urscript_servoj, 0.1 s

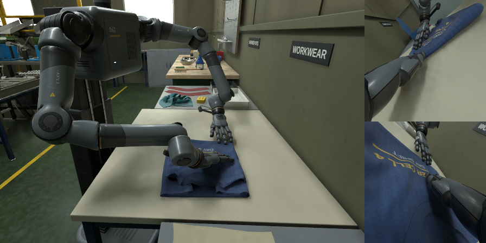R joints 10 37 -37 97 64 -38 -45, 515 -113 777, 17 16 -97, 42 88 22, 28, tips 58 103 74, 33 142 96, 6 153 101, -22 145 97. L joints 70 56 -118 80 -150 -25 -135, 492 171 775, 10 -22 -97, -39 89 -24, 28, tips 58 -103 74, 33 -143 96, 6 -153 101, -22 -144 95. Torso joints 732. Base. Camera 639 -751 1268, -31 87 -39, 94 34 -1
servoj([0.1724, 0.6544, -0.6447, 1.6948, 1.1257, -0.6688, -0.7817]) # right
rq_move(181) # right
set_thumb([0.058, 0.103, 0.074]) # right
set_index([0.033, 0.142, 0.096]) # right
set_middle([0.006, 0.153, 0.101]) # right
set_ring([-0.022, 0.145, 0.097]) # right
servoj([1.2246, 0.9739, -2.0599, 1.3890, -2.6232, -0.4447, -2.3612]) # left
rq_move(179) # left
set_thumb([0.058, -0.103, 0.074]) # left
set_index([0.033, -0.143, 0.096]) # left
set_middle([0.006, -0.153, 0.101]) # left
set_ring([-0.022, -0.144, 0.095]) # left
set_torso([0.732])
set_base([0.000, 0.000, 0.0000])

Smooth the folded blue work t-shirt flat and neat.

servoj([0.1769, 0.6513, -0.6491, 1.6888, 1.1112, -0.6755, -0.7704]) # right
rq_move(187) # right
set_index([0.033, 0.140, 0.098]) # right
set_middle([0.006, 0.150, 0.104]) # right
set_ring([-0.022, 0.144, 0.097]) # right
servoj([1.2154, 0.9823, -2.0620, 1.3731, -2.6348, -0.4787, -2.3613]) # left
rq_move(181) # left
set_middle([0.006, -0.151, 0.103]) # left
set_ring([-0.022, -0.143, 0.098]) # left
set_base([0.000, 0.000, 0.0003])
